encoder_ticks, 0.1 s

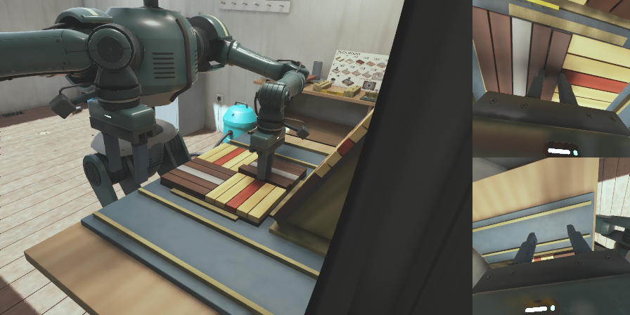R joints 113 87 -104 134 -83 95 -43, 303 -333 173, 0 1 -100, -100 1 0, 60. L joints 75 18 -86 98 -104 92 -100, 411 12 58, -1 0 -100, 0 -100 0, 27. Torso joints 384. Base. Camera 706 -634 436, -46 77 -43, 84 54 6
3333,3043,869,3568,1109,3134,1556,60,2902,2249,1070,3168,866,3092,910,27,384,0,0,2048

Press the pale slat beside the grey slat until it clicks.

3333,3043,869,3567,1109,3134,1555,60,2897,2250,1066,3169,858,3084,911,19,384,0,0,2048
